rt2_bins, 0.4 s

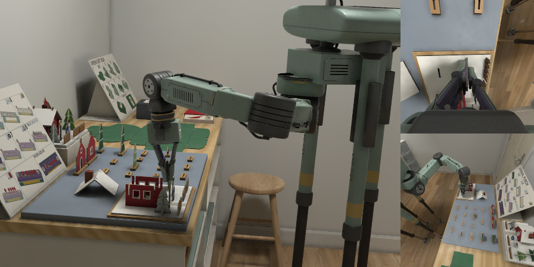R 593 -16 68, -12 4 -99, -92 37 13, 2. Base. Camera 958 1400 516, -30 -93 -22, -95 29 5

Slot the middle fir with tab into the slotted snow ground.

0 126 129 127 121 110 128 255 128 128 128
